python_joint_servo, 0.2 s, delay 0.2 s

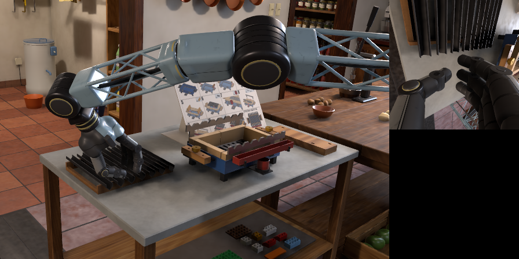R joints -37 83 -37 37 11 88 127, 845 266 90, -16 -55 -82, -23 -78 58, 9, tips 0 -17 176, 30 15 178, 0 15 178, -30 15 178. Torso joints 630. Base. Camera 110 1109 599, 49 -80 -33, -84 -54 5
arm.servo_j([-0.653, 1.447, -0.653, 0.642, 0.190, 1.540, 2.220])
arm.gripper.move(0.009)
arm.move_thumb(0.000, -0.017, 0.176)
arm.move_index(0.030, 0.015, 0.178)
arm.move_middle(0.000, 0.015, 0.178)
arm.move_ring(-0.030, 0.015, 0.178)
torso.move(0.630)
base.move(0.000, 0.000, 0.000)

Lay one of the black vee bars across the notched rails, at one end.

arm.servo_j([-0.656, 1.444, -0.653, 0.652, 0.189, 1.532, 2.220])
arm.move_thumb(0.000, -0.017, 0.175)
base.move(0.077, 0.000, -0.001)
